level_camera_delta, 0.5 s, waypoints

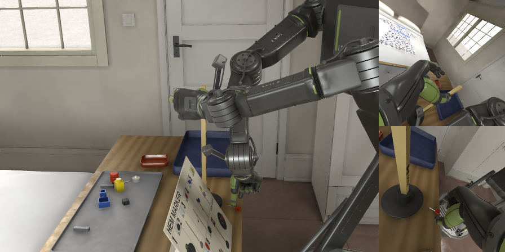R 125 670 1149, -16 98 9, 49 0 87, 20, tips 14 22 125, 15 72 126, 6 43 74, -10 41 65, -21 39 59. L 6 329 1095, 20 22 95, 98 -1 -21, 53, tips 15 -13 125, 24 -81 126, 6 -81 125, -10 -40 66, -22 -39 60. Base. Camera 712, -1 35 94, 100 3 0

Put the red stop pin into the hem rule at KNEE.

R501531500500502500501t500500500i500500500m500500500r500500500l500500500 L500500500500500500501t500500500i500500500m500500500r500500500l501500500 B500500500
